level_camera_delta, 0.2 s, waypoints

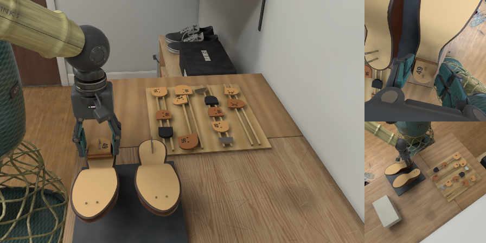R -173 515 634, 0 100 0, -99 0 -14, 61. Base. Camera 655, 2 58 82, 100 -3 0

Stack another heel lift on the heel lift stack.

R500480505500501500496 B500500500
